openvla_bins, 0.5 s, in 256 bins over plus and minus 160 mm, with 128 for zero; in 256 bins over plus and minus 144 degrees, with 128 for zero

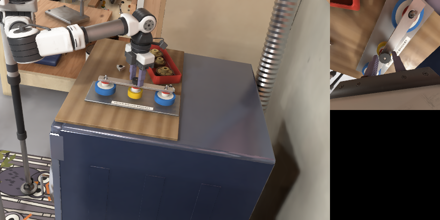R -101 -108 1267, -15 80 59, 62 54 -57, 38. Base. Camera 773, 15 -79 -59

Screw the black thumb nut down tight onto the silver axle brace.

128 128 128 128 125 126 1 128 128 128
